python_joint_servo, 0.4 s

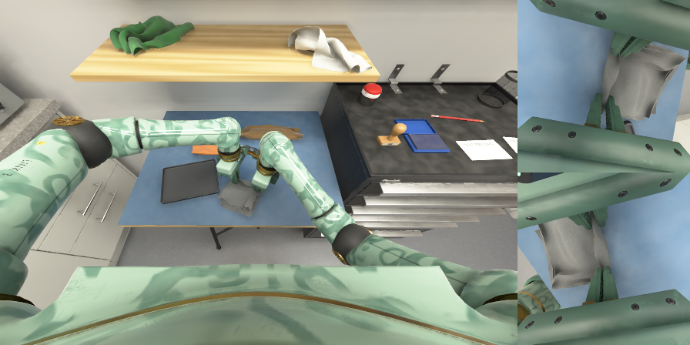R joints 28 -2 -37 93 73 -132 23, 405 3 837, -5 23 -97, 93 -34 -12, 2. L joints 78 22 -101 85 108 -87 -19, 439 83 837, -14 -3 -99, -93 35 12, 9. Torso joints 361. Base. Head 0 58. Camera 127 0 1383, 53 0 -85, 0 -100 0
right.servo_j([0.488, -0.027, -0.638, 1.624, 1.281, -2.310, 0.395])
right.gripper.move(0.002)
left.servo_j([1.353, 0.378, -1.755, 1.490, 1.876, -1.527, -0.333])
left.gripper.move(0.009)
torso.move(0.361)
base.move(0.000, 0.000, 0.000)
head.move(-0.001, 1.013)

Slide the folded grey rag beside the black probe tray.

right.servo_j([0.506, -0.027, -0.636, 1.593, 1.275, -2.297, 0.368])
right.gripper.move(0.018)
left.servo_j([1.349, 0.376, -1.757, 1.484, 1.876, -1.527, -0.338])
left.gripper.move(0.005)
